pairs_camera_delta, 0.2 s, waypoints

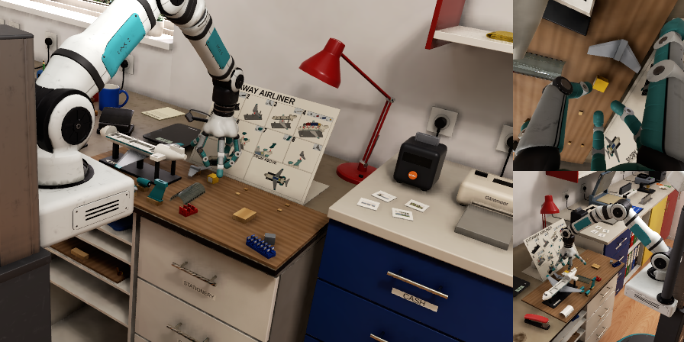R -116 -27 1537, -15 90 40, 90 -5 44, 43, tips 0 -29 147, 111 -36 131, 17 23 147, -17 24 146, -112 -37 129. Base. Camera 661, 13 -91 -39

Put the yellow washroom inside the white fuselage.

position x=+0 y=+10 z=+4 rotation rx=+0.2 ry=+0.0 rz=+0.0 thumb thumb_x=+0 thumb_y=+1 thumb_z=-1 index index_x=+2 index_y=-1 index_z=-2 middle middle_x=+0 middle_y=+0 middle_z=-1 ring ring_x=+0 ring_y=+0 ring_z=+0 little little_x=+0 little_y=+0 little_z=+0 | base forward=+0 left=+0 turn_left=+0.0
